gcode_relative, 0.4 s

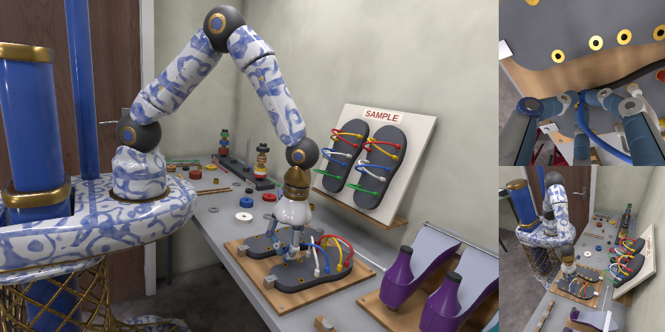R 344 -317 57, -2 -1 -100, 66 -75 -1, 11, tips 0 -13 146, 12 6 147, -12 7 146. Base. Camera -59 -765 451, 50 82 -29, 86 -49 9

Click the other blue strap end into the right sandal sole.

G91 G1 X0.0 Y0.0 Z0.0 A0.0 B0.0 C0.0 S0.0
M100 (thumb) 0.0 5.4 0.3
M100 (index) -5.2 -2.4 0.4
M100 (middle) 4.3 -3.2 0.1
